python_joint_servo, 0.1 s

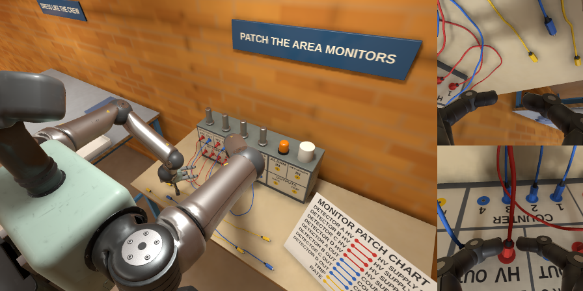R joints 82 3 -122 55 -39 -15 54, 746 -31 169, 54 4 -84, -6 100 1, 13, tips 0 -17 129, 23 103 129, 0 14 130, -23 102 130. L joints 80 21 -124 104 -85 -43 148, 487 237 153, 40 42 -82, -77 63 -5, 27, tips 0 23 129, 23 -101 130, 0 -22 130, -23 -103 129. Torso joints 928. Base. Camera 35 -467 1071, 56 48 -68, 59 -80 -9
right.servo_j([1.432, 0.048, -2.126, 0.960, -0.682, -0.270, 0.937])
right.gripper.move(0.013)
right.move_thumb(0.000, -0.017, 0.129)
right.move_index(0.023, 0.103, 0.129)
right.move_middle(0.000, 0.014, 0.130)
right.move_ring(-0.023, 0.102, 0.130)
left.servo_j([1.403, 0.366, -2.157, 1.823, -1.478, -0.752, 2.580])
left.gripper.move(0.027)
left.move_thumb(0.000, 0.023, 0.129)
left.move_index(0.023, -0.101, 0.130)
left.move_middle(0.000, -0.022, 0.130)
left.move_ring(-0.023, -0.103, 0.129)
torso.move(0.928)
base.move(0.000, 0.000, 0.000)

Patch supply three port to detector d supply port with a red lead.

right.servo_j([1.431, 0.046, -2.125, 0.957, -0.684, -0.270, 0.938])
right.gripper.move(0.009)
right.move_thumb(0.000, -0.019, 0.129)
right.move_middle(0.000, 0.009, 0.130)
right.move_ring(-0.023, 0.103, 0.130)
left.servo_j([1.403, 0.366, -2.157, 1.822, -1.478, -0.752, 2.578])
left.move_thumb(0.000, 0.022, 0.129)
left.move_index(0.023, -0.103, 0.129)
left.move_ring(-0.023, -0.103, 0.128)
